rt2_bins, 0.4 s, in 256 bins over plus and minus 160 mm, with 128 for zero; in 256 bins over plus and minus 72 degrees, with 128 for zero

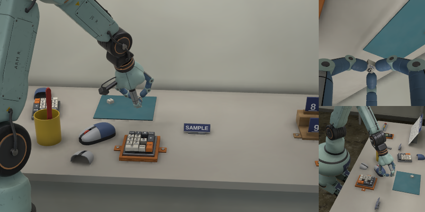R 445 -247 885, 41 -19 -89, 91 21 37, 16, tips 0 -17 132, 14 7 133, -14 7 133. Base. Camera -994 -470 1592, 89 10 -45, 11 -99 0

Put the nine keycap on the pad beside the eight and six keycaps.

0 70 114 120 117 158 195 230 128 128 128 128 128 128 128 128 128 128 128 128
